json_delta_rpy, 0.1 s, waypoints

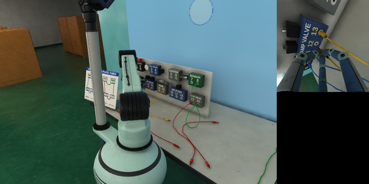R 538 561 123, 76 11 -64, -65 11 -75, 6, tips 0 -12 147, 10 3 145, -10 4 145. Base. Camera -413 -542 738, 57 71 -41, 76 -65 -7

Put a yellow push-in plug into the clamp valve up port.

{"arm": {"position": {"x": 5.6, "y": 0.1, "z": -4.7}, "rotation": {"roll": 0.4, "pitch": -0.7, "yaw": -0.5}, "grip": 0.00, "thumb": {"thumb_x": 0.0, "thumb_y": 0.1, "thumb_z": 0.0}, "index": {"index_x": -10.2, "index_y": -0.8, "index_z": -5.1}, "middle": {"middle_x": 9.8, "middle_y": -0.8, "middle_z": -4.8}}, "base": {"forward": -0.3, "left": 0.0, "turn_left": 0.0}}
